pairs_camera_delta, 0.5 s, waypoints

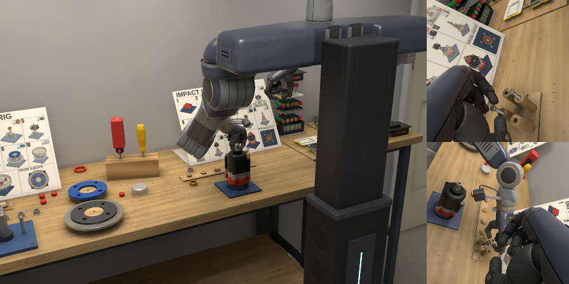R 233 -149 1694, 3 94 34, -99 7 -10, 6, tips 17 32 107, 18 63 108, 7 43 74, -10 40 66, -21 39 59. L 99 36 1820, 8 90 43, -52 41 -75, 9, tips 17 -30 106, 18 -64 108, 7 -44 74, -10 -40 66, -22 -40 59. Base. Camera 743, -2 -93 -36

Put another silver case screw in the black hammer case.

R: position x=+0 y=+0 z=+0 rotation rx=+0.1 ry=+0.0 rz=+0.1 thumb thumb_x=+0 thumb_y=-1 thumb_z=+0 index index_x=+0 index_y=+0 index_z=+0 middle middle_x=+0 middle_y=+0 middle_z=+0 ring ring_x=+0 ring_y=+1 ring_z=-1 little little_x=+0 little_y=+0 little_z=+0 | L: position x=-1 y=+0 z=+0 grip=-7 thumb thumb_x=+0 thumb_y=-5 thumb_z=+0 index index_x=+0 index_y=+6 index_z=+0 middle middle_x=+0 middle_y=+0 middle_z=+0 ring ring_x=+0 ring_y=+0 ring_z=+0 little little_x=+1 little_y=+0 little_z=-1 | base forward=+0 left=+0 turn_left=+0.0
